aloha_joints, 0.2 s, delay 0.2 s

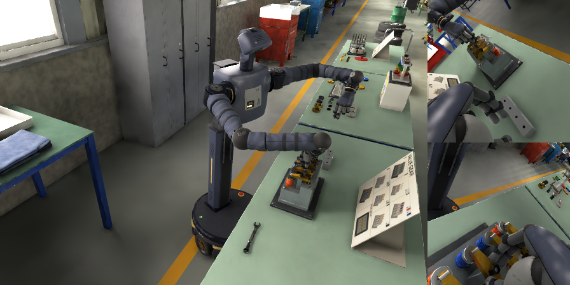R joints 78 21 -66 61 108 -104 -90, 555 -96 1028, 0 0 -100, -70 71 0, 20, tips 15 29 124, 24 64 126, 6 64 125, -10 40 66, -21 39 59. L joints 83 85 -72 104 124 -81 -59, 420 370 1088, 0 0 -100, -21 98 0, 23, tips 15 -27 124, 24 -66 125, 6 -66 125, -9 -40 66, -21 -39 59. Torso joints 727. Base. Camera 1140 -1125 1823, -65 55 -53, 63 77 3
[1.441, 1.490, -1.261, 1.808, 2.156, -1.410, -1.035, 0.24, 0.015, -0.027, 0.124, 0.024, -0.066, 0.125, 0.006, -0.066, 0.125, -0.009, -0.040, 0.066, -0.021, -0.039, 0.059, 1.361, 0.358, -1.152, 1.060, 1.886, -1.815, -1.577, 0.20, 0.015, 0.029, 0.124, 0.024, 0.064, 0.126, 0.006, 0.064, 0.125, -0.010, 0.040, 0.066, -0.021, 0.039, 0.059, 0.727, 0.000, 0.000, 0.000]

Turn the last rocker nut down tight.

[1.441, 1.489, -1.261, 1.808, 2.156, -1.410, -1.035, 0.24, 0.015, -0.027, 0.124, 0.024, -0.066, 0.126, 0.006, -0.066, 0.125, -0.009, -0.040, 0.066, -0.021, -0.039, 0.059, 1.361, 0.359, -1.152, 1.061, 1.885, -1.814, -1.575, 0.09, 0.015, 0.034, 0.124, 0.024, 0.058, 0.126, 0.006, 0.059, 0.125, -0.010, 0.040, 0.066, -0.021, 0.039, 0.059, 0.727, 0.000, 0.000, 0.000]
